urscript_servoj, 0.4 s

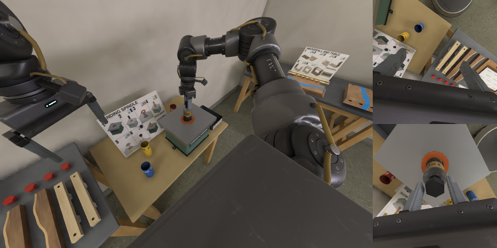R joints 111 48 -120 94 -75 13 64, 534 -415 325, 0 0 -100, -93 36 0, 46. L joints 151 2 -122 110 -40 48 -132, 404 29 543, 0 0 -100, -42 91 0, 110. Torso joints 810. Base. Camera 110 -50 784, 51 -42 -75, -64 -77 0
servoj([1.9407, 0.8430, -2.0927, 1.6327, -1.3169, 0.2294, 1.1202]) # right
rq_move(147) # right
servoj([2.6398, 0.0350, -2.1249, 1.9230, -0.6929, 0.8419, -2.3087]) # left
rq_move(0) # left
set_torso([0.810])
set_base([0.000, 0.000, 0.0000])

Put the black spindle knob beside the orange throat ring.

servoj([1.9627, 0.8355, -2.1314, 1.6399, -1.2901, 0.2403, 2.0151]) # right
servoj([2.6410, 0.0352, -2.1247, 1.9219, -0.6932, 0.8438, -2.3094]) # left
set_base([0.000, 0.000, -0.0001])
